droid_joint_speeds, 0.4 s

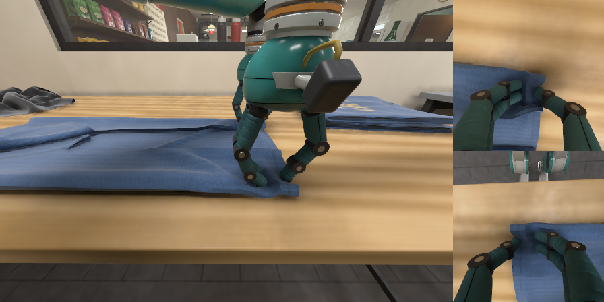R joints 105 50 -80 128 84 -84 11, 353 -63 820, 0 -1 -100, -1 100 -1, 21, tips 0 -20 145, 12 17 146, -12 18 146. L joints 109 17 -71 55 -97 89 -28, 570 -70 819, 0 0 -100, 2 -100 0, 18, tips 0 17 145, 12 -18 146, -12 -18 146. Torso joints 397. Base. Head 0 30. Camera 187 0 948, 87 0 -50, 0 -100 0

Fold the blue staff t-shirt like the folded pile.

[0.01, -0.03, 0.00, -0.02, 0.00, -0.01, 0.01, 0.89, 0.000, -0.003, 0.003, 0.000, -0.009, 0.000, 0.000, -0.011, 0.000, -0.01, 0.03, 0.00, 0.04, 0.00, 0.00, 0.01, 1.00, 0.000, -0.013, 0.001, 0.000, 0.013, 0.001, 0.000, 0.011, 0.001, 0.000, 0.000, 0.000, 0.000, 0.00, 0.00]
